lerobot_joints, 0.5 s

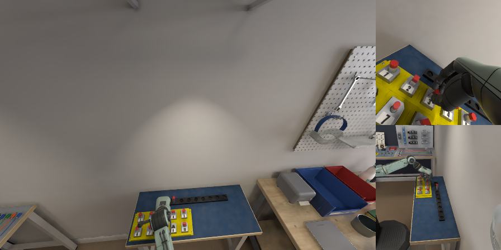R joints -18 -9 113 -11 -66 18, 513 123 51, 5 3 -100, 100 1 5, 10, tips 20 41 148, 31 69 150, 8 70 149, -14 51 67. Torso joints 788. Base. Head -5 31. Camera 120 -7 921, 85 -7 -52, -8 -100 0
{"j1.pos": -17.7, "j2.pos": -8.7, "j3.pos": 113.3, "j4.pos": -10.5, "j5.pos": -66.3, "j6.pos": 18.4, "grip.pos": 9, "thumb_x.pos": 19.8, "thumb_y.pos": 40.8, "thumb_z.pos": 147.9, "index_x.pos": 31.1, "index_y.pos": 69.1, "index_z.pos": 150.0, "middle_x.pos": 8.3, "middle_y.pos": 70.4, "middle_z.pos": 149.2, "ring_x.pos": -13.5, "ring_y.pos": 51.3, "ring_z.pos": 67.0, "t1.pos": 787.8, "forward.pos": 0.0, "left.pos": 0.0, "turn_left.pos": 0.0, "pan.pos": -4.5, "tilt.pos": 31.4}

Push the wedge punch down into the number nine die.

{"j1.pos": -20.0, "j2.pos": -1.2, "j3.pos": 111.2, "j4.pos": -21.5, "j5.pos": -76.5, "j6.pos": 13.7, "grip.pos": 18, "thumb_x.pos": 19.7, "thumb_y.pos": 35.5, "thumb_z.pos": 148.9, "index_x.pos": 31.1, "index_y.pos": 76.6, "index_z.pos": 150.1, "middle_x.pos": 8.3, "middle_y.pos": 75.8, "middle_z.pos": 149.3, "ring_x.pos": -13.5, "ring_y.pos": 49.3, "ring_z.pos": 76.2, "t1.pos": 787.8, "forward.pos": 0.0, "left.pos": 0.0, "turn_left.pos": 0.0, "pan.pos": -4.5, "tilt.pos": 31.5}
